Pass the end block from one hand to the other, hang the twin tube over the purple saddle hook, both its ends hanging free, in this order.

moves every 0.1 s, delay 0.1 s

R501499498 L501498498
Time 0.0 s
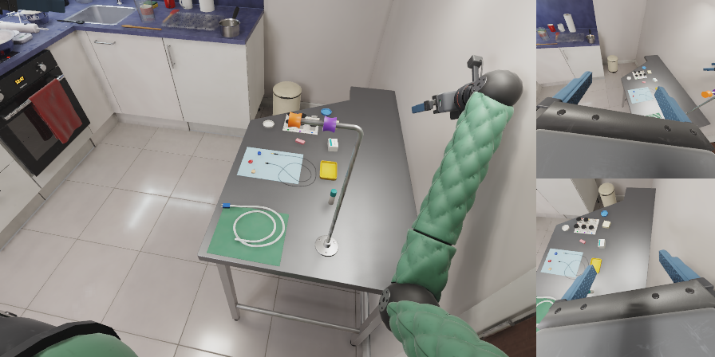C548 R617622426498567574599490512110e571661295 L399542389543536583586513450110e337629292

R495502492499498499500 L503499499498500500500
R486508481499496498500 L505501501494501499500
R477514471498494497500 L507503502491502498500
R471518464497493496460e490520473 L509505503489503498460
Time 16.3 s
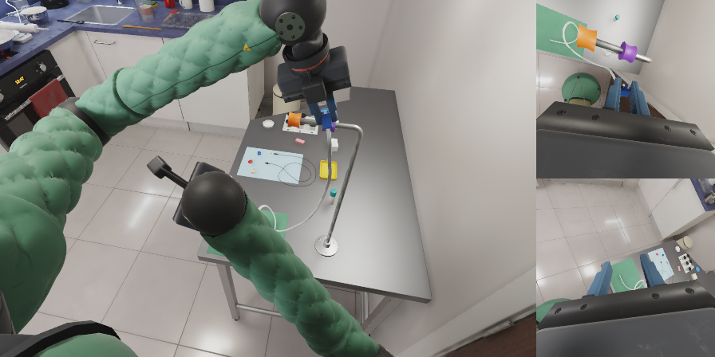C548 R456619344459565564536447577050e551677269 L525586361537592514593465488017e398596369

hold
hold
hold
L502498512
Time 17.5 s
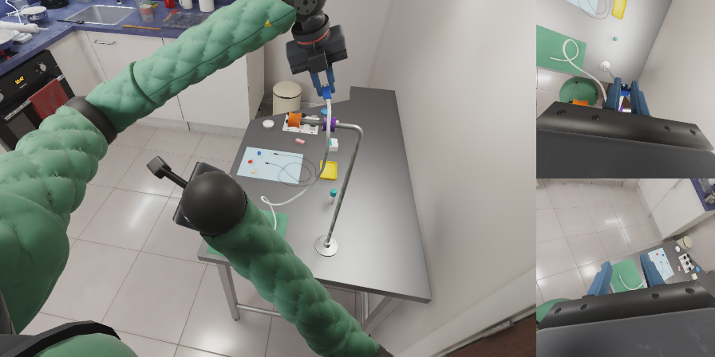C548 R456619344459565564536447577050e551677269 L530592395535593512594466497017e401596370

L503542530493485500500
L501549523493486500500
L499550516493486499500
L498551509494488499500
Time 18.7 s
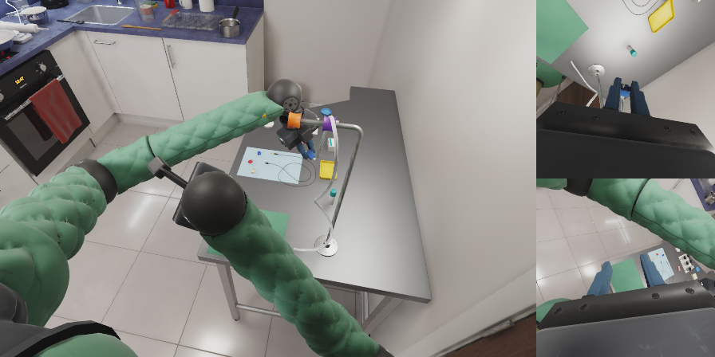C548 R456619344459565564536447577050e551677269 L528655407539592504576465555017e395626353

L494552483496486493500
L494549481497486493500
L494549478497487493500
L494548475497488493500
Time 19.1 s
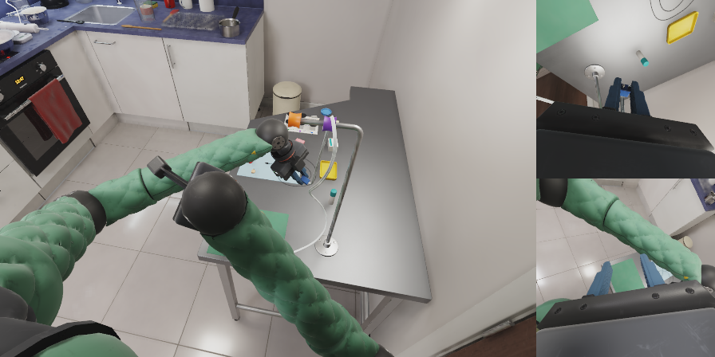C548 R456619344459565564536448577050e551677269 L525677400547588507560462571017e389639340

L494547473497488494500
L495541475498489494500
L496537476499490495500
L496531480499492496500e493514475
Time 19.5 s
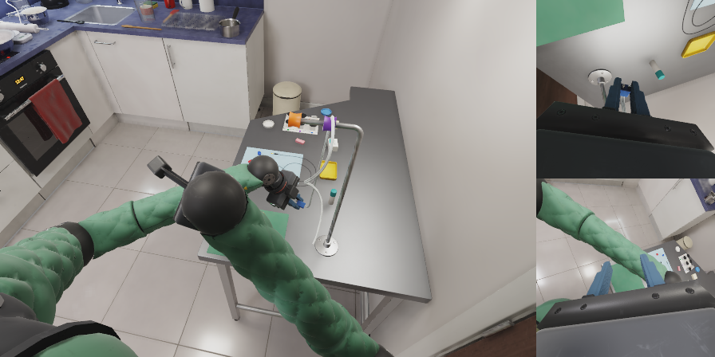C548 R456619344459565564536447577050e551677269 L523696390554583512544460581017e383649326

L497521486500494497500e495509483
L499511493500497498500
L500504496
hold
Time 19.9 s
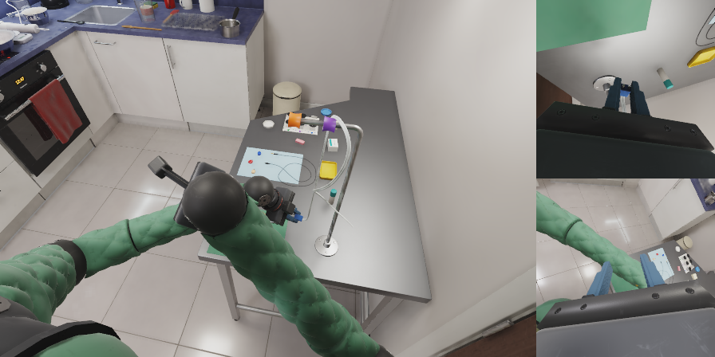C548 R456619344459565564536447577050e551677270 L521704386556581515536459584017e380654317

hold
hold
hold
hold
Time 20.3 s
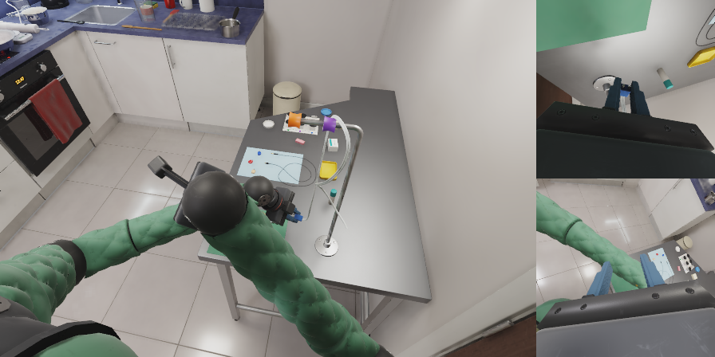C548 R456619344459565564536447577050e551677269 L521704385556581515536459584017e380654317

hold
hold
hold
hold
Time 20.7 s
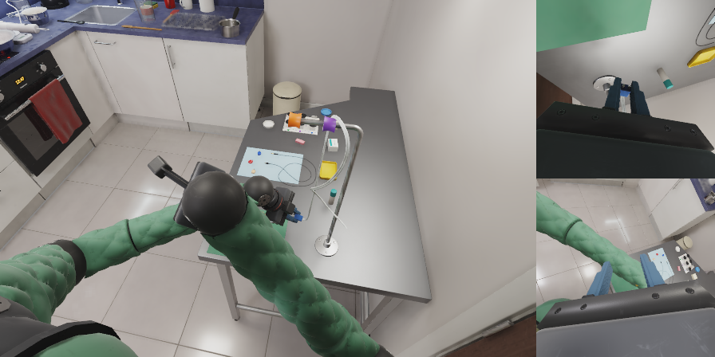C548 R456619344459565564536447577050e551677269 L521704385556581515536459584017e380654317

hold
hold
hold
hold
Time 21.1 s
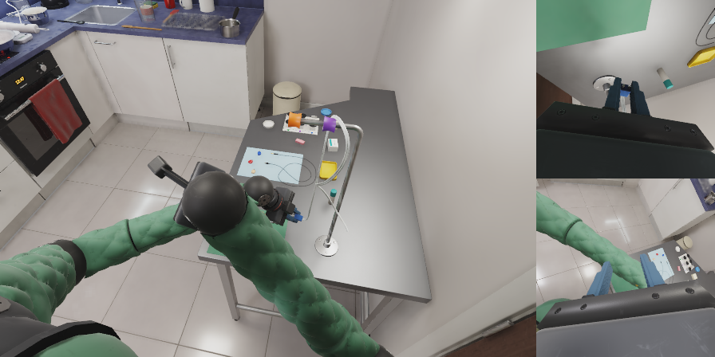C548 R456619344459565564536447577050e551677269 L521704385556581515536459584017e380654317

hold
hold
hold
hold
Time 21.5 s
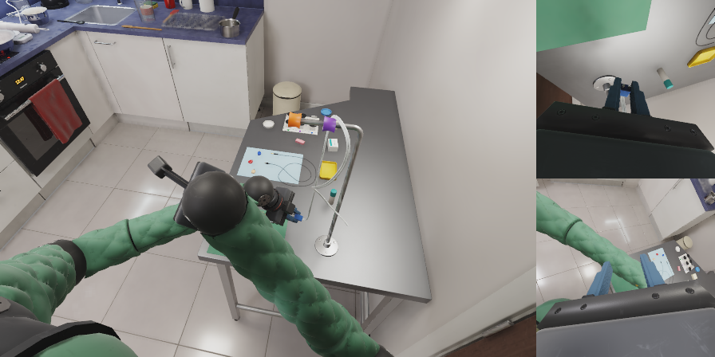C548 R456619344459565564536447577050e551677269 L521704385556581515536459584017e380654317

hold
hold
hold
hold
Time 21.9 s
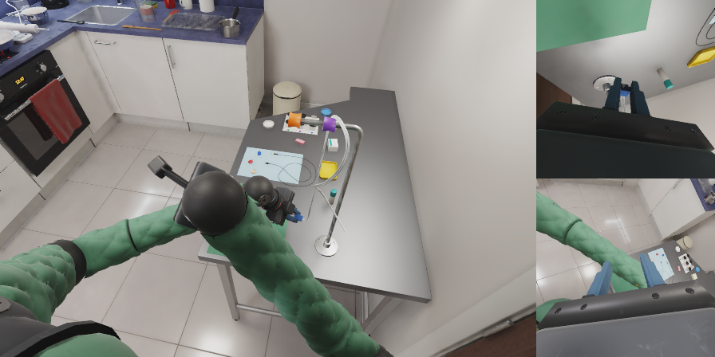C548 R456619344459565564536447577050e551677269 L521704385556581515536459584017e380654317

hold
hold
hold
hold
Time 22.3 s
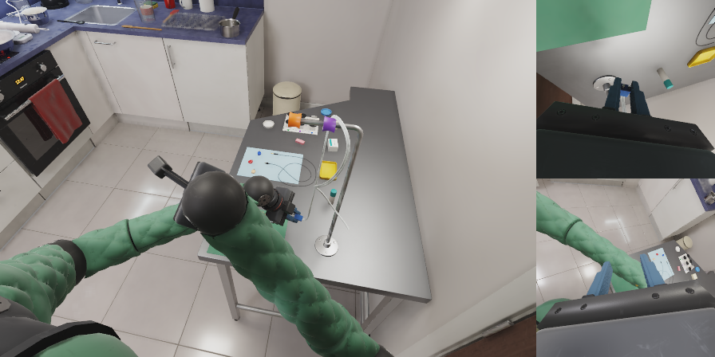C548 R456619344459565564536447577050e551677269 L521704385556581515536459584017e380654317

hold
hold
L502499500498506502500
L504498502497514505500
L505497504496519506500
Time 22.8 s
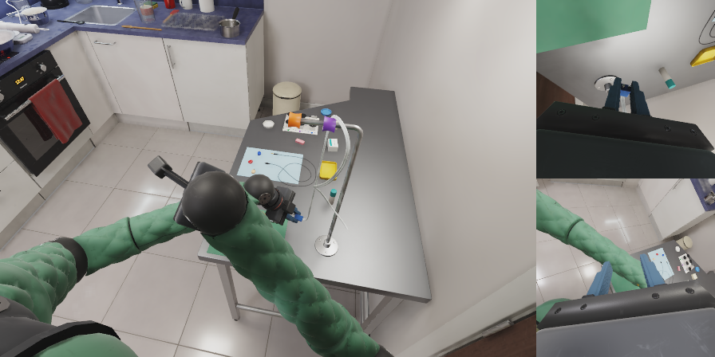C548 R456619344459565564536447577050e551677270 L522704386556582511542461582017e381653318

L505498504496521507500
L505498503495523507500
L505497502495523508500
L505498502495523508500
